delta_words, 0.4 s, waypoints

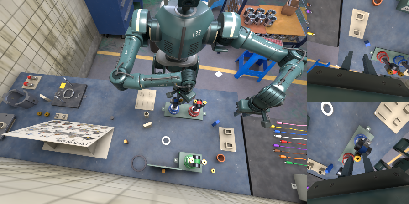R 129 699 328, 0 100 0, -64 0 77, 28. L 407 664 226, 1 100 1, -99 1 13, 32. Base. Camera 1697, -3 91 41, 100 4 0

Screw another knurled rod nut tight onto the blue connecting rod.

R right 0 ccw 53 L right 0 B500500500
